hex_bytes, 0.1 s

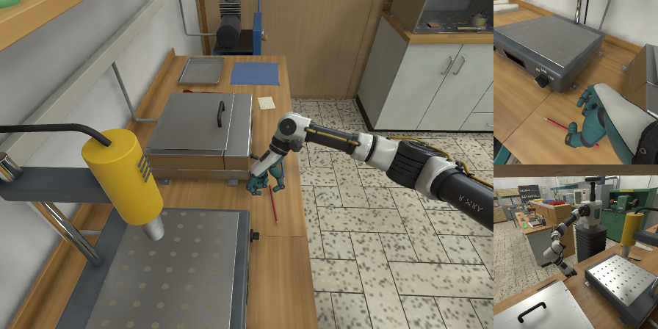R 49 653 501, 16 91 -39, -98 10 -16, 21, tips 16 21 107, 17 71 108, 6 43 75, -10 40 67, -22 39 60. Camera 718, -2 72 69, 100 2 0

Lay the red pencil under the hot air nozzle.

7C47C184079C81482BD298008008007F67F1802800800800800800800800800800
